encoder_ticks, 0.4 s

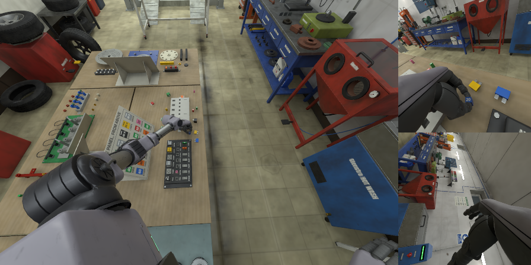R joints -11 52 135 154 46 -163, 509 -376 1269, 72 -62 -30, 67 53 52, 96, tips 15 -12 123, 26 105 124, 5 106 125, -16 106 122, -40 102 103. L joints 7 31 61 56 -41 -8, 458 494 867, 0 -32 -95, -97 -24 8, 0, tips 15 -35 124, 21 -57 125, 5 -43 73, -11 -40 65, -27 -38 58. Torso joints 667. Base. Camera 201 51 1763, 31 38 -87, 78 -63 0
1918,2635,3580,3803,2573,193,96,15,-12,123,26,105,124,5,106,125,-16,106,122,-40,102,103,2125,2400,2741,2683,1583,1952,0,15,-35,124,21,-57,125,5,-43,73,-11,-40,65,-27,-38,58,667,0,0,2048

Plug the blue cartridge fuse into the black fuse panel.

1918,2634,3580,3803,2573,193,96,15,-12,123,26,105,124,5,106,125,-16,106,122,-40,102,103,2112,2407,2769,2674,1575,1976,0,16,-46,121,20,-46,121,5,-43,69,-11,-40,60,-27,-38,54,667,0,0,2048
